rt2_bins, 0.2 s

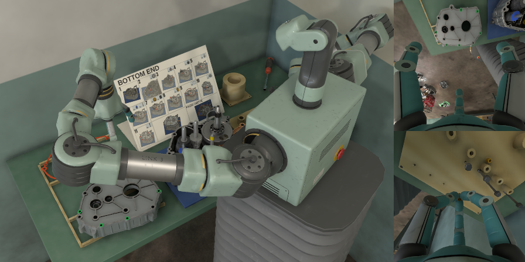R 252 -441 93, 0 0 -100, -16 -99 0, 5, tips 0 -10 146, 9 5 147, -10 5 146. L 466 259 402, 0 0 -100, 0 -100 0, 142, tips 0 82 147, 71 -41 147, -71 -41 147. Base. Camera -295 785 1295, 46 -54 -70, -76 -65 0

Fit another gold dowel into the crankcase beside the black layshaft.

0 151 155 138 128 128 126 255 128 128 128 128 128 128 128 128 128 128 128 128 128 128 128 0 128 128 128 128 128 128 128 128 128 128 128 128
